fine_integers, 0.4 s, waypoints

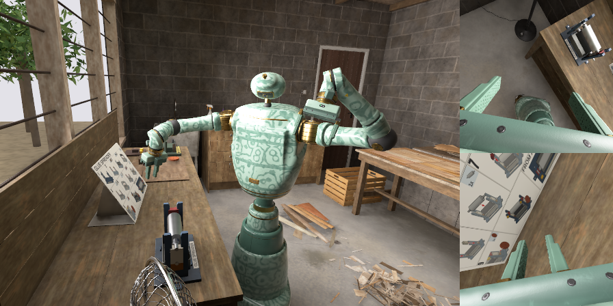R 509 -361 168, 1 -27 -96, -100 9 -3, 30. L 379 332 441, 40 -13 -91, 5 -99 16, 110. Base. Camera 1257 578 616, -80 -53 -27, -56 83 4
50854,-36139,16845,19828,-21752,3091,2984,37942,33159,44121,29248,1176,6071,11000,0,0,0

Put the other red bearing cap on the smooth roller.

50760,-36313,16823,19847,-21777,3073,2984,37820,32929,44217,29271,1173,6099,11000,-2614,-6918,45
